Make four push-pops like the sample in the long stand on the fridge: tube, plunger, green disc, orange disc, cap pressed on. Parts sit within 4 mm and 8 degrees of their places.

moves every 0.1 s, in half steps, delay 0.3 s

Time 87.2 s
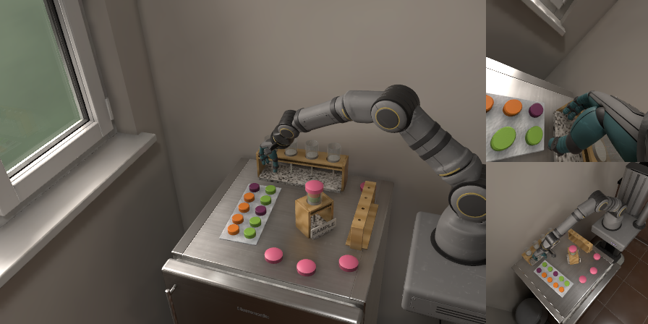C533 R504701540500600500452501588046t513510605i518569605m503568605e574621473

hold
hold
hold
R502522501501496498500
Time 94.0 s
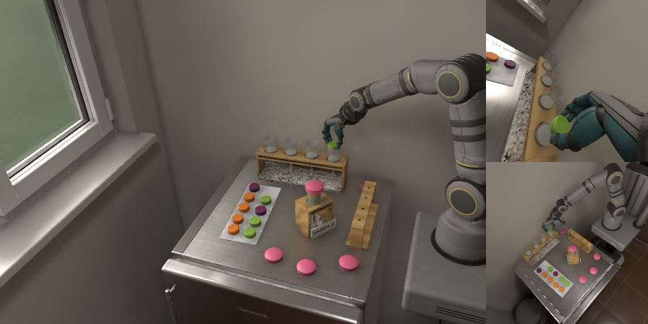C533 R556683546500600501449499586034t514516605i518563605m504563605e608599465

R394500463
R386514458
R386528458
R387538459
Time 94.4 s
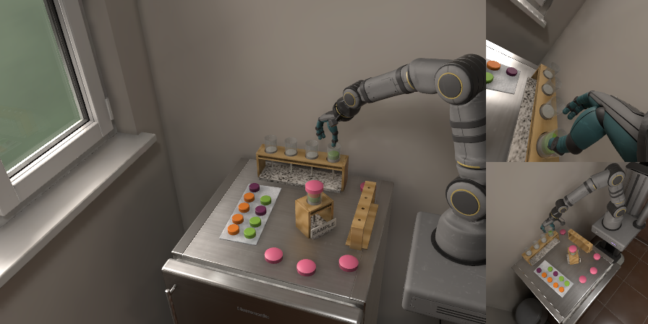C533 R547678543500600501449499586046t513510605i518568605m504568605e604600464

R389546460
R392552462
R397560462
R402568465e428552508
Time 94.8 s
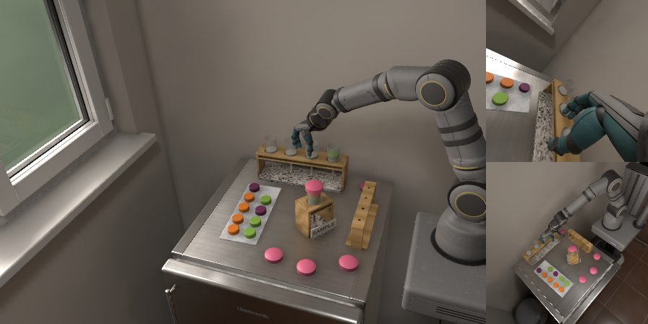C533 R527683536500600501449499586046t513510605i518568605m504568605e593604466

R412578469499500502500e429556509
R425582474e433560507
R447580480
R468570488
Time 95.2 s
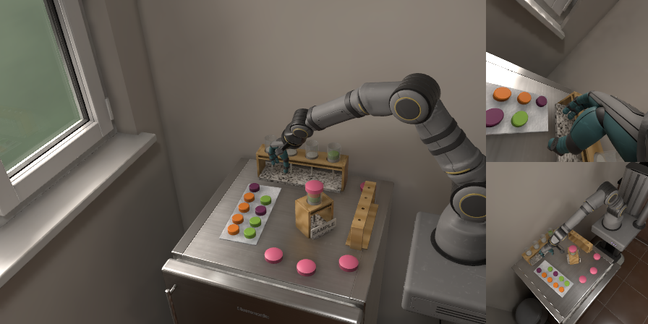C533 R509693529501600501449500586046t513510605i518568605m504568605e580613467

R487546495
R496522500
hold
hold
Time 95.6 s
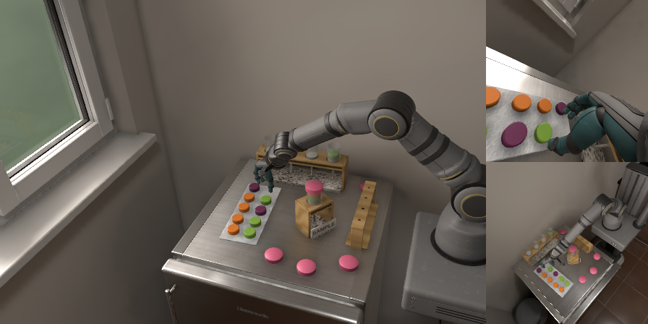C533 R500707526500600500449500586046t513510605i518568605m504568605e572621467

hold
hold
hold
R502498501
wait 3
R500522500
R500542500498498499500
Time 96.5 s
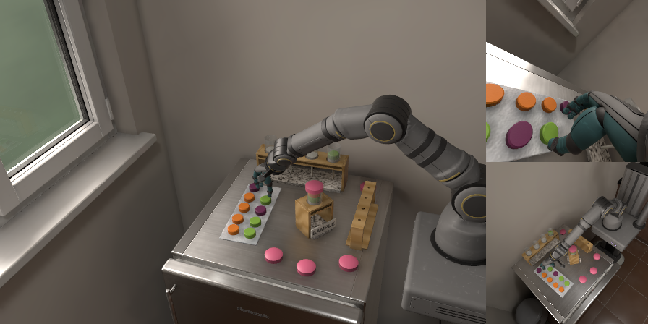C533 R500708526500600500449500586046t513510605i518568605m504568605e571621467

R500550500
R502538501
R502520501
hold
hold
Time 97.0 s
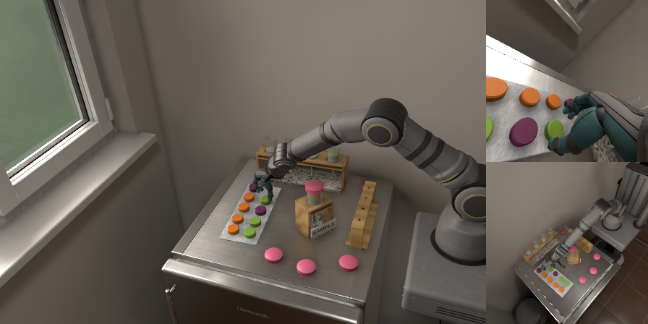C533 R500715526500600500448500585046t513510605i518568605m504568605e569625468

hold
R502502501t500504500i500497500m500497500
Rt500506500i500495500m500495500
R500504500t500506500m500495500
R500502500t500505500i500495500m500495500
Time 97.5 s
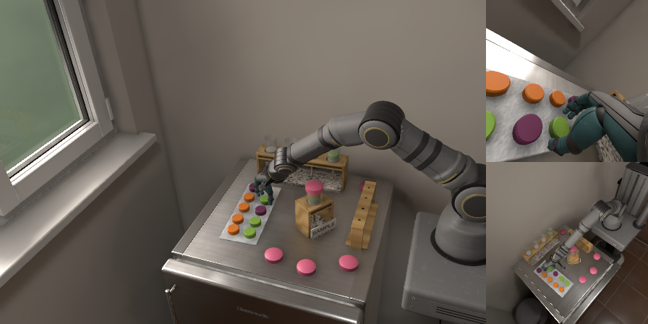C533 R500716526500600500448500585046t513510605i518568605m504568605e569625468

Rt500504500i500495500m500495500
Rt500504500i500494500m500495500
Rt500504500i500494500m500495500
R500494500t500503499i499498499m500499499
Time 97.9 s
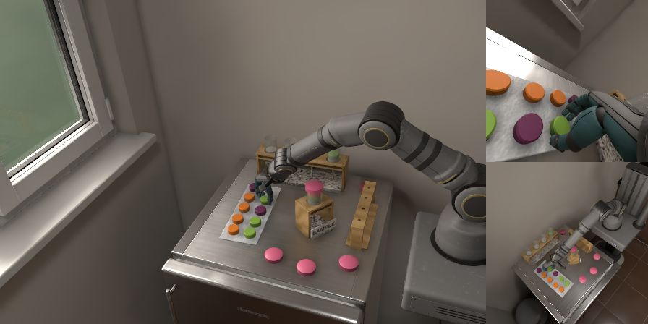C533 R500717526500600500448500585034t513516605i518562605m504562605e568625468

R500476500t500509498i499496499m500499499
R503450502t501514497i499493498m500498499
R514420511500496500500t501514497i500492498m500496499
R531398523500492500500t501514497i500490498m500495499
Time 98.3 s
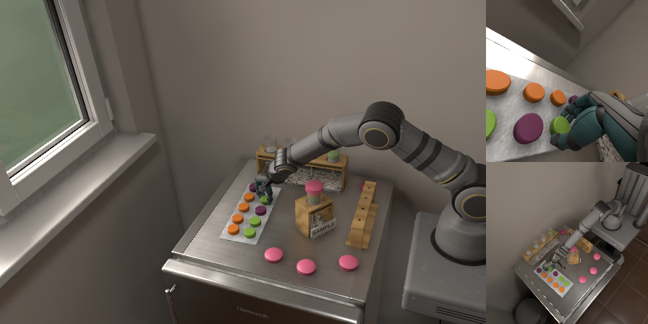C533 R500717526500600500448500585030t513517605i518559605m504560605e569625467

R551392535500488500500m500494499
R566394546500488500500
R580406554498488499500
R586414558498488499500
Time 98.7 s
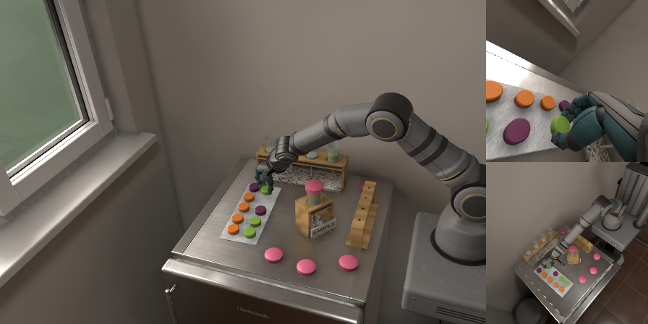C533 R503703528500600500446500584028t513519604i518559605m503560605e577616469

R593424562498488499500
R596430566500486500500
R599442568500488500500
R598452567500488500500
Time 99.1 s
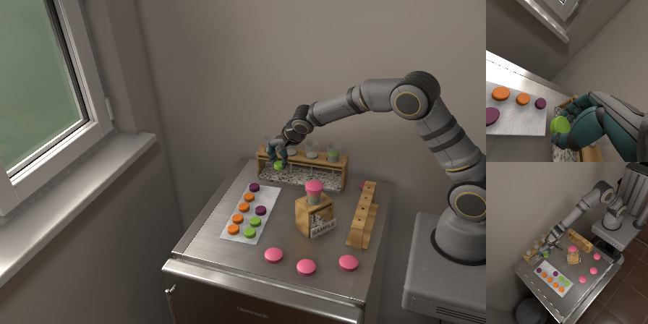C533 R516687537500600500440500580028t513518604i518559605m503559605e592608473

R585478557498490499500
R565500543498490499500
R538510527
hold
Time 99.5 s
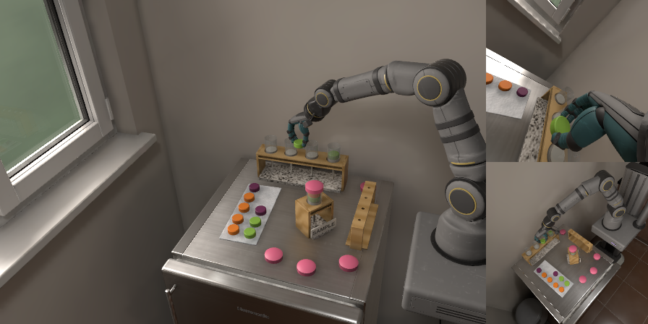C533 R533677548500600500434500575028t513518604i518559605m503559605e603604476

hold
hold
hold
hold
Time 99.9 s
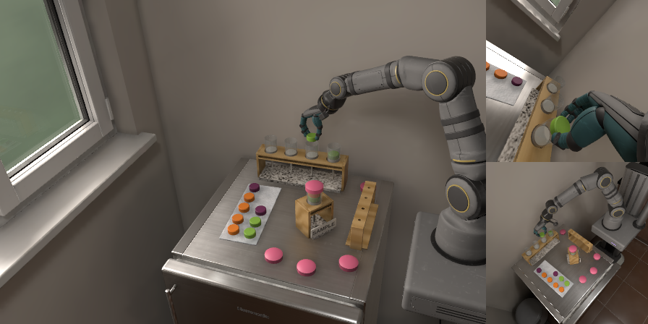C533 R540678553500600499431501573028t513518604i518559605m503559605e605605478

hold
hold
R498502499
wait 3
R499508502
R499516502503500499500
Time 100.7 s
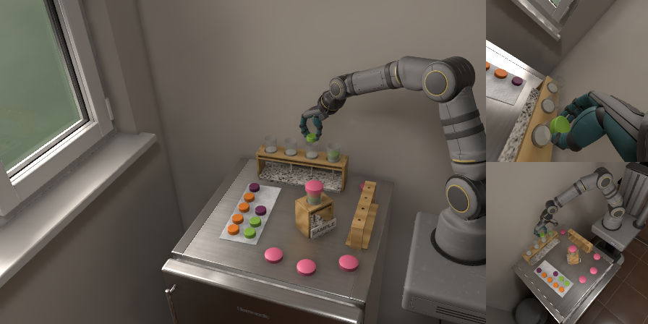C533 R540678552500600499432501573028t513518604i518559605m503559605e605605478

R499524502
R499522502
hold
R500508500
R500502500
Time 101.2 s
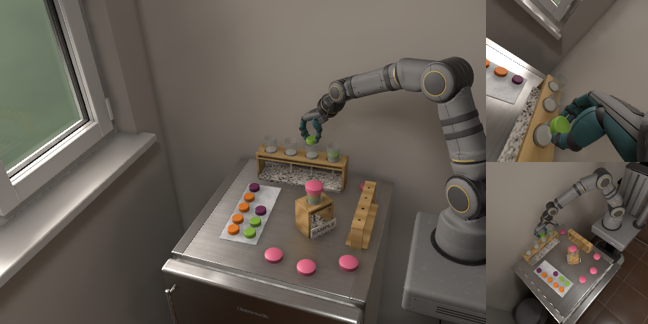C533 R540682553501600501431500573028t513518604i518559605m503559605e605605479

hold
hold
R500500500t501511498i499493499m500496499
R500502500t500504500i500498500m500499500
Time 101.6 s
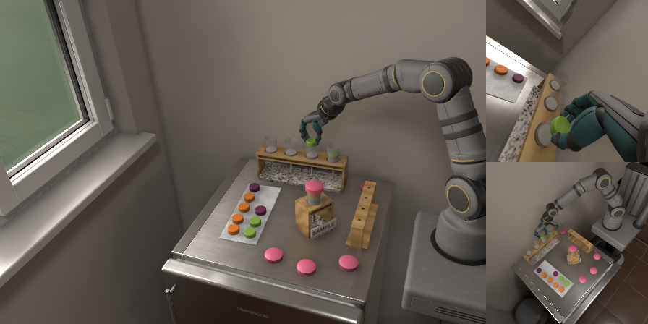C533 R540683553501600501431500573028t513518604i518559605m503559605e604606479

Rt500499500i500501500m500501500
Rt500499500m500501500
Rt500498500i500502500m500502500
R498498499t500498500i500502500m500503500
R490486489500502500500t500495500i500506500m500507500
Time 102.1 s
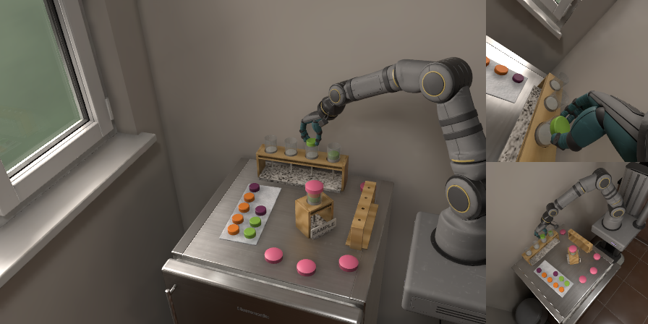C533 R540683553501600501432500573031t513517605i518560606m503560606e604606479

R475474476500504500500t500494500i500507500m500508500
R452476448500506500500m500505500
R428490425500508500500
R413510407500510500500t500499500
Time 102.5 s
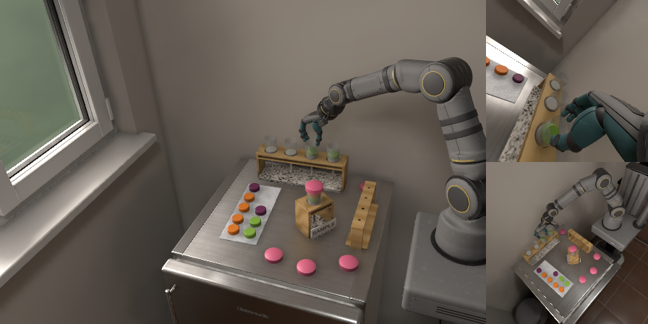C533 R539682552501600501432500573039t513513605i518564606m503565606e604605477

R408520404500510500500
R409530402500510500500
R410536405500510500500
R410542405500510500500
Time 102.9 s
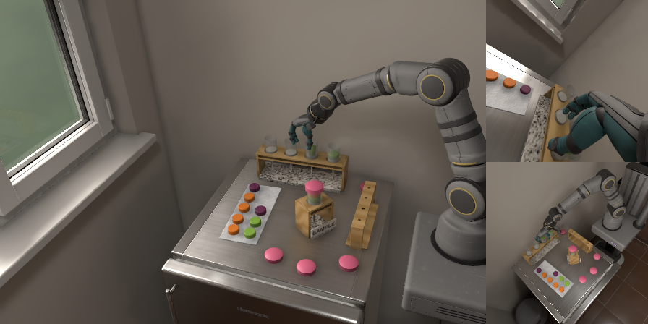C533 R527681539500600501436500576046t512510605i518568606m503569606e597604470

R412546406500510500500
R415552408500510500500
R417558412499510502500
R422568416499510502500
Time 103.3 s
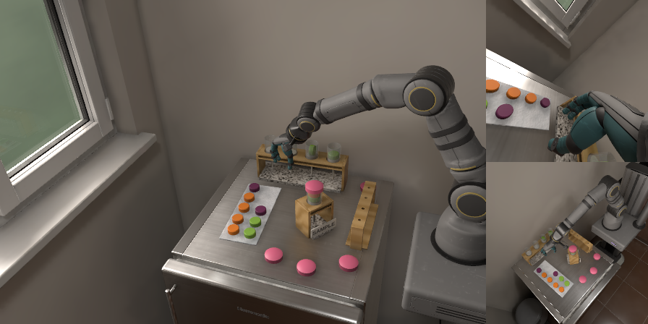C533 R511687523501600500440500580046t512510605i518568606m503569606e587607464

R428576425499510502500e434552470
R447576443502508501500e442552477
R466570464502506501500e455544482
R483546481
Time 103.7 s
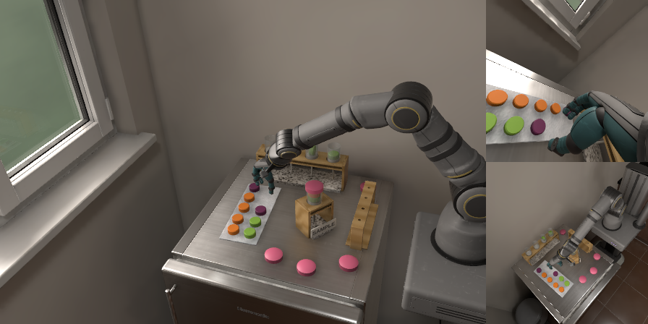C533 R497697508500600500445500584046t512510605i518568606m503569606e575615458

R494524494
hold
R501500503
hold
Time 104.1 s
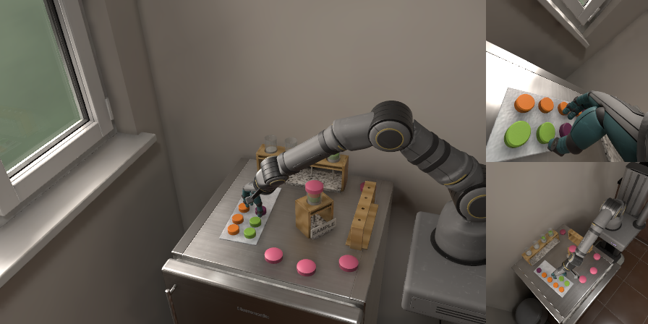C533 R491708501500600501448500585046t512510605i518568606m503569606e569620456

R502502501
R502522501
R502542501498500499500
R502546501
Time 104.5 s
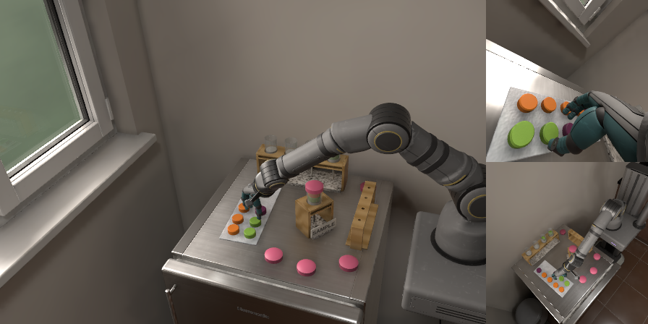C533 R491709501500600501448499585046t512510605i518568606m503569606e569621456

R500534500
R502518501
hold
hold
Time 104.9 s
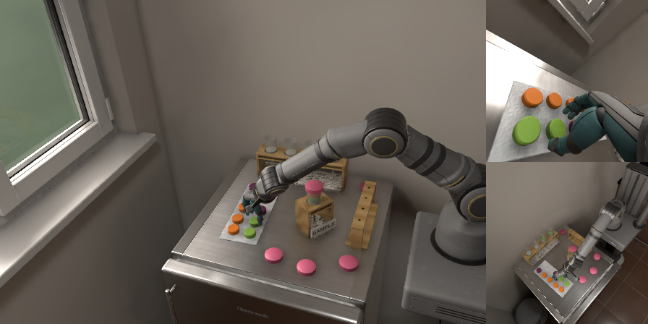C533 R491715501501600500448500585046t512510605i518568606m503569606e566624456

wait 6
Rt500505500i500495500m500494500
R501502503
Rt500505500i500494500m500494500
Rt500505500i500493500m500494500
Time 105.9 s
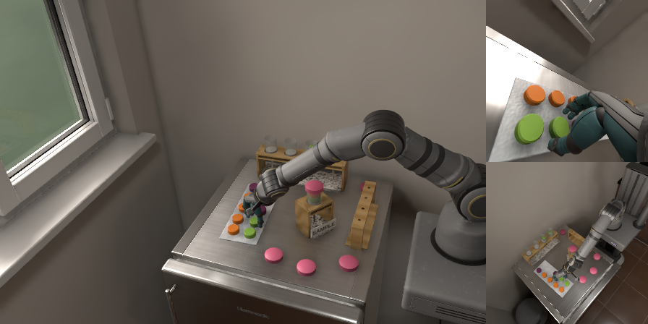C533 R491716501501600500448500585045t512510605i518567606m503568606e566624455

Rt500505500i500493500m500494500
R500498500t500505500i500493500m500494500
Rt500500499i500498499m500494499
R500496500t501506499i499495499m500498499
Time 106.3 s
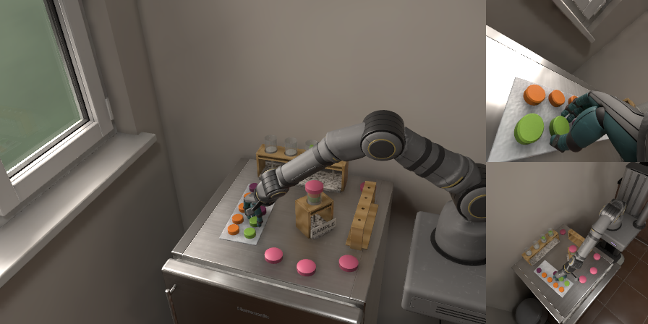C533 R491717501501600500448500585031t513516605i518560606m503560606e566624456

R502474501t501512498i499493498m501498499
R504448505t501518496i499491497m501497498
R512416523t501516496
R525400545i500489497m500495498
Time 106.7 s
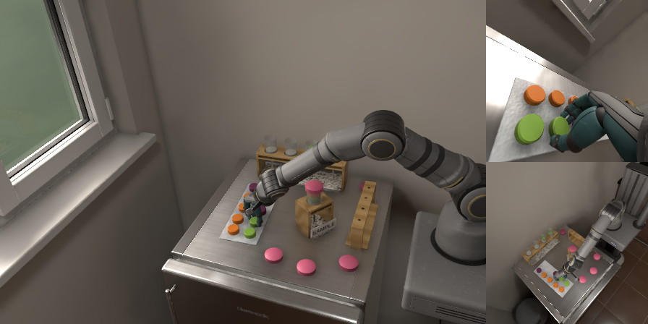C533 R491716501501600500448500585029t513516605i518558606m503557606e566624455

R537396571500498500500t501515497
R549404587
R555416600500496500500
R559424605
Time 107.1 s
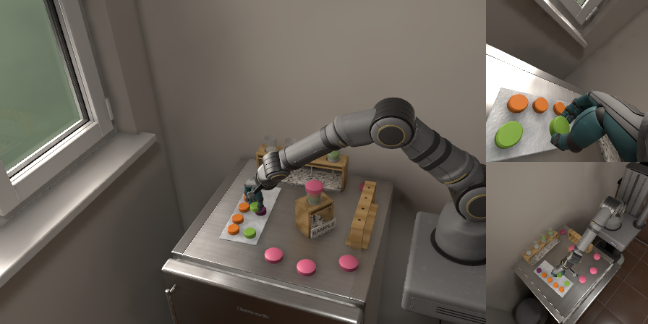C533 R494701507500600500448500585028t513517604i518558605m503558605e573616459

R562432611
R564438612500498500500
R565446615
R565452618500498500500
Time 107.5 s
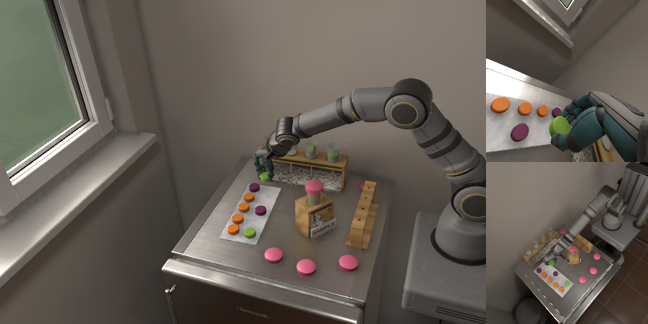C533 R504687524500600500446500584028t512517604i518557605m503558605e583610466

R565460618500498500500
R564472617
R555490600500498500500
R543508577500498500500
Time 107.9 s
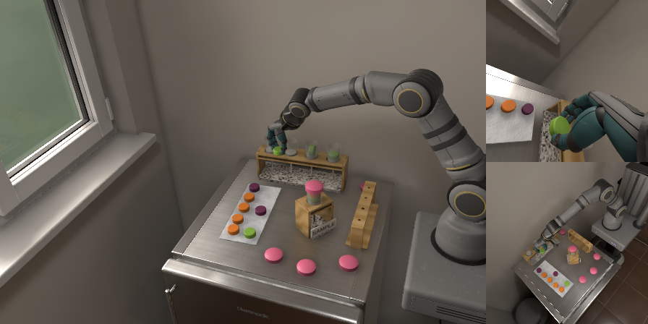C533 R515678544500600500445500584028t512517604i518557605m503558605e589610475

R525514545
hold
hold
hold
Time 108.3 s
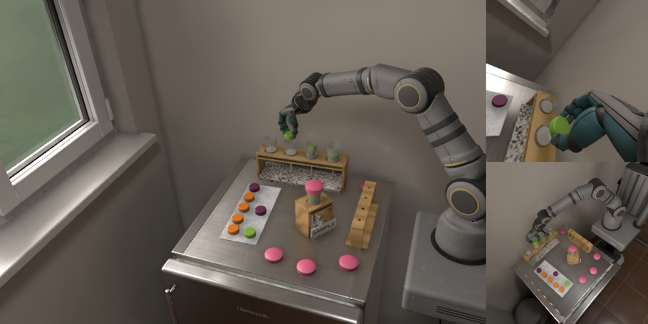C533 R524678559500600500444500583028t512517604i518557605m503558605e592613482

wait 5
R497508501t503515497i499490498
R496518500501498498500
R496524500
R497524501
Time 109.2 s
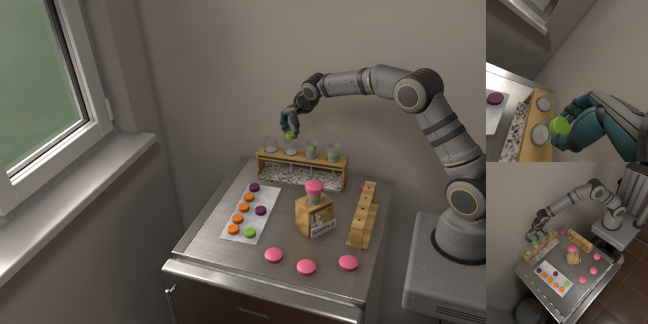C533 R524678559500600500444500583028t512517604i518557605m503558605e592613483

hold
hold
hold
hold
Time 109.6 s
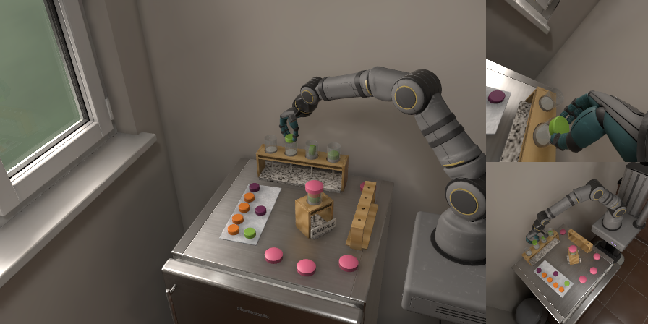C533 R523682559501600501444500583028t514517604i518558606m503557605e591614483

R500502500t500508499i500495499m500498500
Rt499500500i500499500m500499500
Rt500499500i500501500m500501500
Rt500499500i500502500m500502500
Rt501499500i500503500m500503500
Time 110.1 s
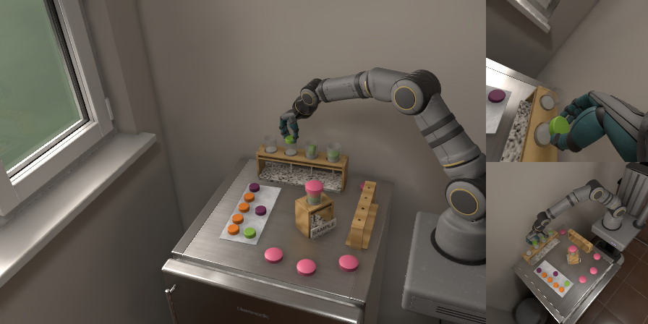C533 R523683559501600501444500583029t513516605i518558606m503558606e591614483

R498498499t501498500i500503500m500503500
R494486490500502500500t500493500i500510500m500510500
R486474473t499495500i499508500
R470474441500506500500t499497500m500506500
